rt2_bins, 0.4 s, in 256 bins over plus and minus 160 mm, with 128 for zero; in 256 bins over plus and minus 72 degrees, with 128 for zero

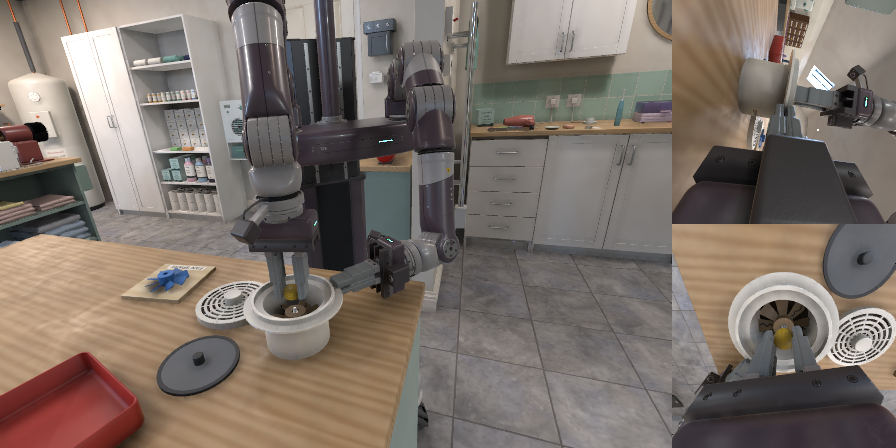R 483 -268 95, 1 0 -100, -48 -88 -1, 26. L 471 -184 72, 17 -99 -2, 1 -2 100, 4. Base. Camera 940 -335 374, -89 29 -36, 33 94 -7

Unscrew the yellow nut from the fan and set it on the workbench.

0 109 133 150 128 128 126 255 128 128 128 128 128 128 254 128 128 128
